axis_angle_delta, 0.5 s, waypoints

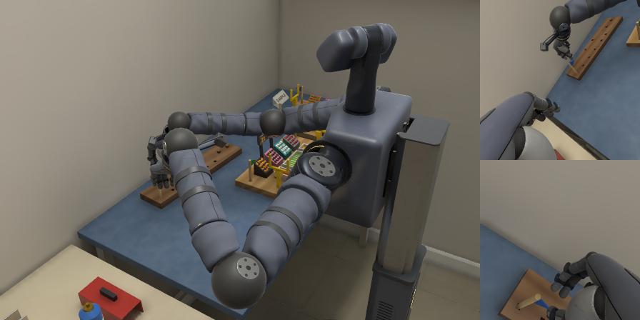R 703 51 145, 0 0 -100, 99 -11 0, 18, tips 15 30 125, 24 63 125, 6 63 126, -10 40 66, -22 39 59. L 380 330 323, 0 0 -100, -87 50 0, 96, tips 15 9 124, 21 -103 125, 4 -103 125, -12 -104 122, -27 -99 105. Base. Camera -245 1009 976, 46 -71 -53, -85 -53 -3

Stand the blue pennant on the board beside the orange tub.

right position: -0.1 -0.2 -3.5; rotation: 0.12 -0.19 0.97 1.2; gripper: 1.8; thumb: 0.0 0.1 0.0; ring: 0.0 0.0 0.0; little: 0.0 0.0 0.0
left position: 0.0 0.0 0.0; thumb: 0.0 0.0 0.0; index: 0.0 0.0 0.0; middle: 0.0 0.0 0.0; ring: 0.0 0.0 0.0; little: 0.0 -0.3 -0.2
base: 0.0 0.0 0.0
